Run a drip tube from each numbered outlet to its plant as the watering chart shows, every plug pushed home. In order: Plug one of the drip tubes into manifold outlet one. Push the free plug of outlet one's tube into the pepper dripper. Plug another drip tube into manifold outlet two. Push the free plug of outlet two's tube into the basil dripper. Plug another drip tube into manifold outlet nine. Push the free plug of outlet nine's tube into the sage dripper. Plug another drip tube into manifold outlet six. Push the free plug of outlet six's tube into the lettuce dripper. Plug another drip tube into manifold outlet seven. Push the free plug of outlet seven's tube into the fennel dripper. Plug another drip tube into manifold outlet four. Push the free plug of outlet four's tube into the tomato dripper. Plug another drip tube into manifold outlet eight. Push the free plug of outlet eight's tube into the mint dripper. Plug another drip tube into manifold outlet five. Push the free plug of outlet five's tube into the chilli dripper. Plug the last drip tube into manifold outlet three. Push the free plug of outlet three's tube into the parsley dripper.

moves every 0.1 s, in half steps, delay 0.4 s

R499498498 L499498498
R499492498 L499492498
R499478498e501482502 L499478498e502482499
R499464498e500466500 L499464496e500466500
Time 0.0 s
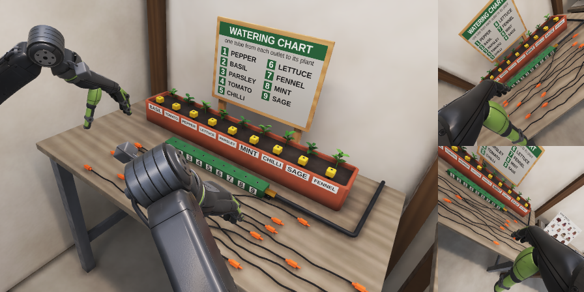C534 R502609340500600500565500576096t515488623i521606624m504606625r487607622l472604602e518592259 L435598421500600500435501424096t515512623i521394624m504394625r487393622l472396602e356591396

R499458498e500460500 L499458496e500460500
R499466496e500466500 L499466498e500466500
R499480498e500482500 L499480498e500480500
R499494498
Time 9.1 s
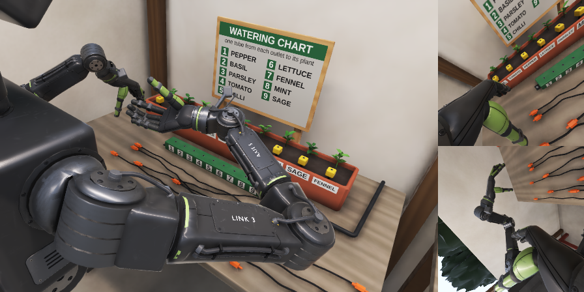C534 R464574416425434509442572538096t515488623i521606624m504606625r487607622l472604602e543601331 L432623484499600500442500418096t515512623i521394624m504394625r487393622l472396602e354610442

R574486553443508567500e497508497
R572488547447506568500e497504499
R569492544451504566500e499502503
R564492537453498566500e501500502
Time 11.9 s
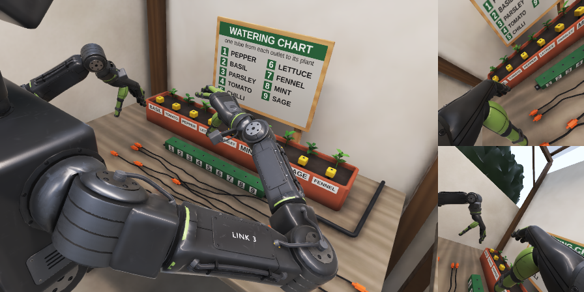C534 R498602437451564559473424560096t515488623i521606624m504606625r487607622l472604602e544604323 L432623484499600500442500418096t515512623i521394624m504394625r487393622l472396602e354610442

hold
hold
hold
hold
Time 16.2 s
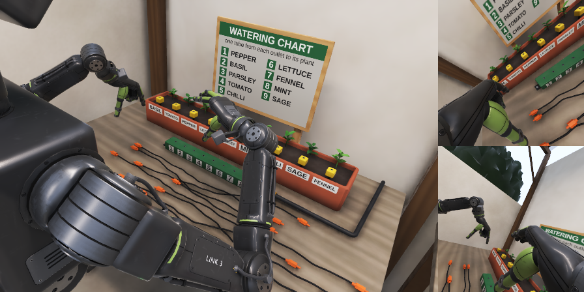C534 R497603434446564554475426563095t515488623i520606624m504591625r487599623l472602604e524630331 L432623484499600500442500418072t515512623i515395624m506456574r490460566l479461560e354610442

Rr500500487l501498479
Rm500500498l500502494
Rl500501497
Rr500500499l500501497
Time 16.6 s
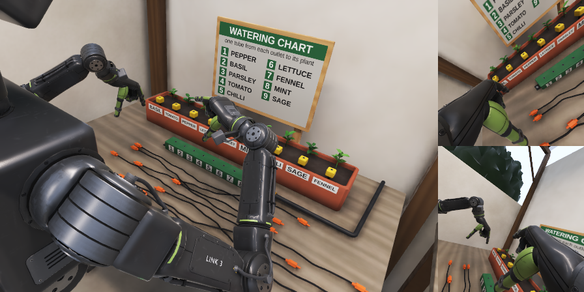C534 R497603434446564554475426563072t515488623i515605624m506543576r490540570l478537568e524630331 L432623484499600500442500418072t515512623i515395624m506456574r490460566l479461560e354610442

hold
R500500496t500507502i500488502 L502502499502500499500t500494502i500512502
R503502492t500512502i500483502 L512520504509500495500t500488502i500517499
R505504492499500498500t500511501i500484501 L523540508515500490500t500489501
R506502493t500511500i500489500 L528562511520500486500t500489499i500505499
R502500495t500509500i500489500 L527576513520500486500t500494498i500501500
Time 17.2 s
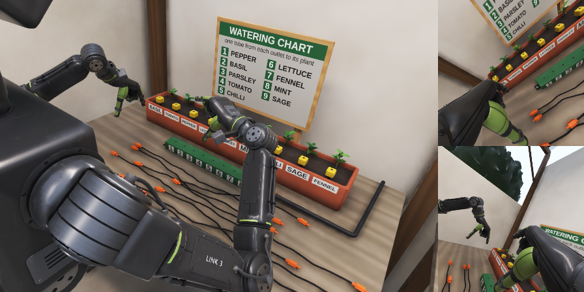C534 R497603434446564554475426563072t515488623i515605624m506543575r490540566l478539560e524630331 L432623484499600500442500418072t515512623i515395624m506456574r490460566l479461560e354611442

Rt500510500i500488500 L518578508513500490500t500489501i501513499m500500499r500500498l500500499
Rt500511500i500489500 L510572503509502495500t500502500i500501499m500501500r500500499l500501500
R501498497t500509500i500495500 L503554501t500497498i499500500
Rt500509500i500496500 L499534498t500502497i499493499m500500501r500500501
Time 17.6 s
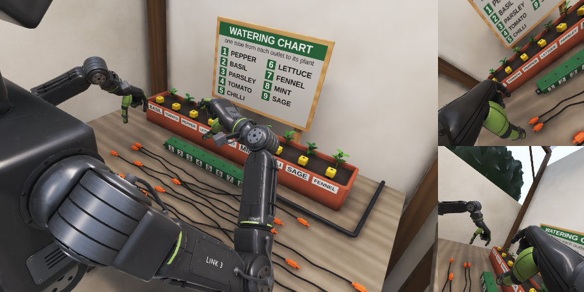C534 R498604433446565554475427563048t515502625i515586625m506543575r490540566l478539560e524630330 L437634487507599512443514419050t515498624i515411624m506456574r490460566l479461560e352618436

Rt500499500 L499514498i500497499
Rt500510498i501486497m500500498r500500499l501500498 Lt497501499
Rt500504500i500499500m500501500r500501500l501500499 Ll500499500
Rt500505500m500500501r500500501
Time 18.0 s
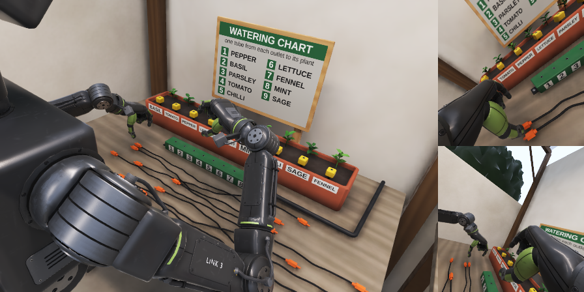C534 R498604433446565554475427563031t515514625i515575626m506543574r490540566l478539560e524630330 L439648489511598517442520421044t515494623i515414623m506457574r490460565l479461560e351623432

Rm500500501r500500501
hold
L499500498
L500510504
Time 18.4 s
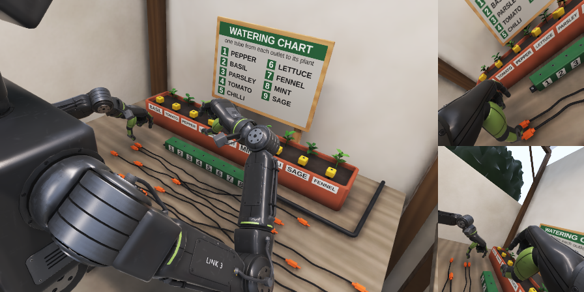C534 R498604433446565554475427563021t515520624i516568625m506544574r490540565l479539559e524630330 L439649489511598517442520421045t513495622i515412622m506456575r490460566l478461560e351623431

L500522511
L500530511
L498534507
L499532503
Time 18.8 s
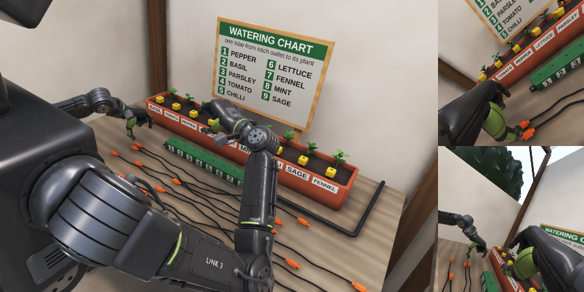C534 R498604433446565554475427563023t515520625i515572626m506543574r490540566l479539559e524630330 L439651489511598517442520421045t513495622i515412622m506456575r490460566l478461560e351623431

L500524500502500499500
L503516501504498499500
L507518506505500496500t501502500
L511510513507500495500
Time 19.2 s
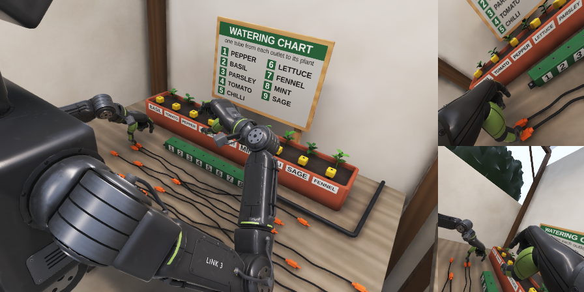C534 R498604433446565554475427563023t515520625i515572626m506543574r490540566l479539559e524630330 L439658491511598517442520421045t512494622i515412622m506456575r490460566l478461560e352625430

L515494522
L518492523503500497500t501500500
L518490523
L513482516
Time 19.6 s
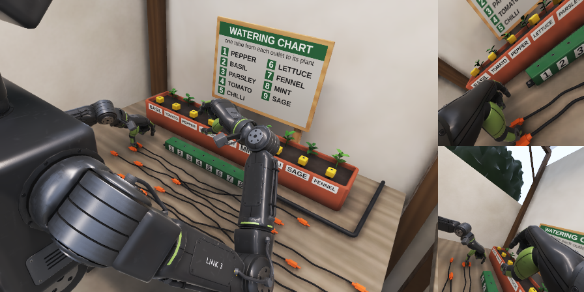C534 R498604433446565554475427563023t515520625i515572626m506543574r490540566l479539559e524630330 L441660493513597520443524421045t513495621i515412622m506456575r490460566l478461560e354627429

L508476510
L503476503
L501482497
L499488496t501500500
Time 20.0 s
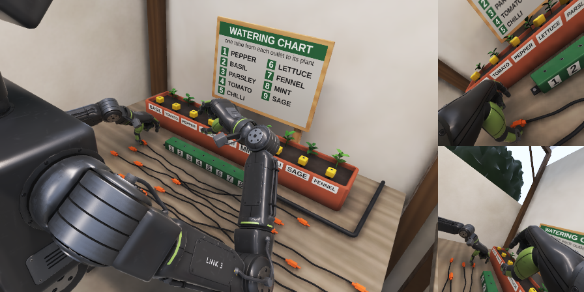C534 R498604433446565554475427563023t515520625i515572626m506543574r490540566l479539559e524630330 L444659499514597521443525422045t514495621i515412622m506456575r490460566l478461560e358627431

hold
hold
L499494498499500503500t499500500i500501499
L494478490493500505500t501493494i501512485
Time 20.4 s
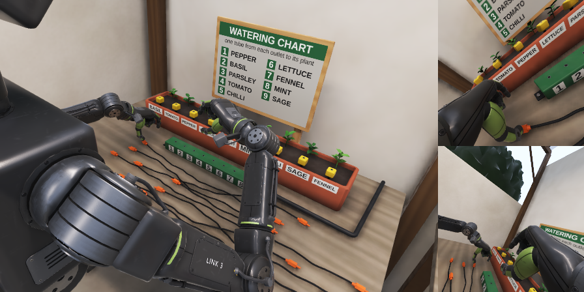C534 R498604433446565554475427563023t515520625i515572626m506543574r490540566l479539559e524630330 L445655499514597521443525422045t514495621i515412622m506456575r490460566l478461560e358626432

L486460480487500510500t502487485
L478448472478500515500t501489489i500506493
L475450469475500518500t500492496i500503502m500500498r500500499l501500499
L479480474480500514500t500500497i500501499m500500499r500499500l501500500
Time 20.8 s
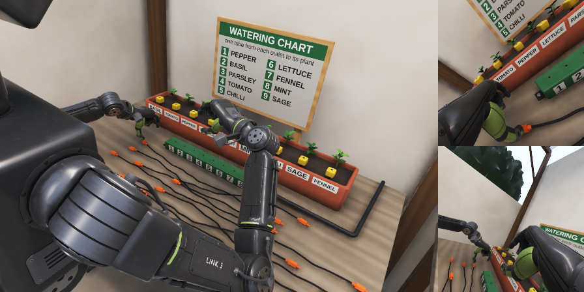C534 R498604433446565554475427563023t515520625i515572626m506543574r490540566l479539559e524630330 L444653498512597519443523421042t515493621i515416619m506456575r490460566l478461560e358625433

L486516482487500510500t500500497r500499500
L494542490t500501496i500499496m500500501r500500501
L499548496t499501500i500502498
L499536498t500500499i500500499
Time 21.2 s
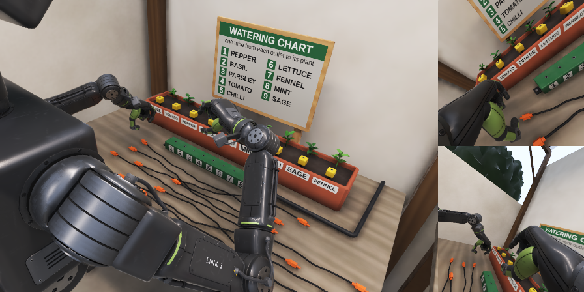C534 R498604433446565554475427563023t515520625i515572626m506543574r490540566l479539559e524630330 L439646492502600504442504419026t516481611i516425612m506456573r490460566l479461559e358619438

L499518498
Lt501499499i500499500
hold
hold
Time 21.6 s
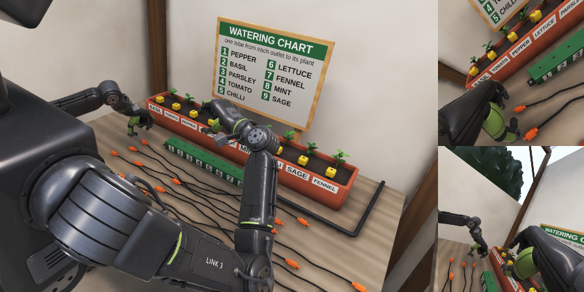C534 R498604433446565554475427563023t515520625i515572626m506543574r490540566l479539559e524630330 L438655491500600501442500419026t515483608i516426607m506456574r490460567l479461560e358622436

L501508502501504502500t500495500i500504501
L502520506500510500500
L504530509500514500500i500505500
L502534510500518500500i501505500
